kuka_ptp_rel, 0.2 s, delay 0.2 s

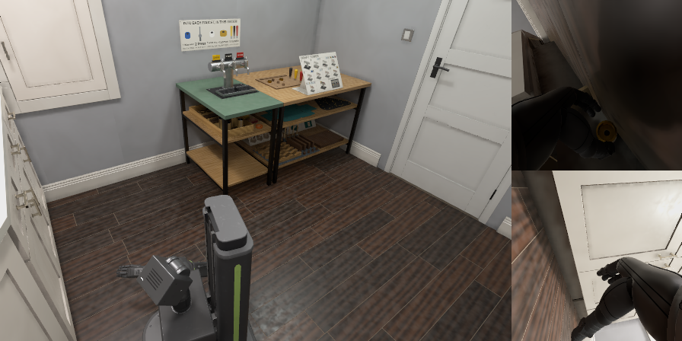R joints -56 16 40 130 -2 -11 3, 278 -506 189, 45 -65 -61, 87 16 47, 81, tips 13 -10 103, 18 89 104, 3 90 105, -11 90 102, -24 88 86. L joints 41 59 -90 65 -133 -28 123, 552 400 24, 89 22 -41, -18 97 15, 50, tips 13 -8 104, 20 -71 105, 5 -71 105, -8 -34 55, -18 -33 50. Torso joints 21. Base. Camera 69 641 1515, -32 -77 -55, -93 35 5

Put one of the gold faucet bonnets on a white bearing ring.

L: PTP_REL {A1 1.10, A2 -1.27, A3 -1.07, A4 -2.30, A5 -0.95, A6 -0.61, A7 1.80}
L: GRIP(50.5)
